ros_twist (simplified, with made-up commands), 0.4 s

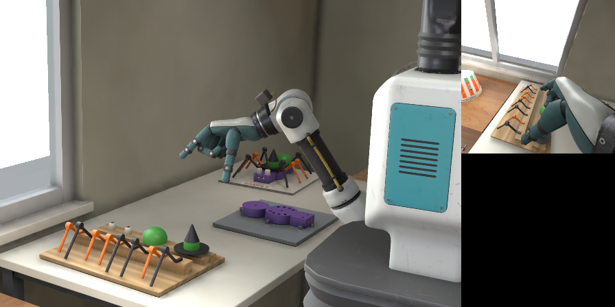R 493 -198 244, 30 47 -83, 95 -16 26, 72, tips 15 -12 123, 16 105 124, 6 43 74, -10 40 66, -21 39 60. Base. Camera -240 1175 663, 43 -87 -24, -89 -45 3

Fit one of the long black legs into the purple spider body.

twist: {linear: {x: -0.005, y: 0.105, z: -0.032}, angular: {x: 0.32, y: 0.23, z: 0.06}}
gripper: {position: 0.072}
thumb: {thumb_x: 0.000, thumb_y: 0.000, thumb_z: 0.000}
index: {index_x: 0.000, index_y: 0.000, index_z: 0.000}
middle: {middle_x: 0.000, middle_y: 0.000, middle_z: 0.000}
ring: {ring_x: 0.000, ring_y: 0.000, ring_z: 0.000}
little: {little_x: 0.000, little_y: 0.000, little_z: 0.000}
cmd_vel: {linear: {x: 0.000, y: 0.000}, angular: {z: 0.000}}
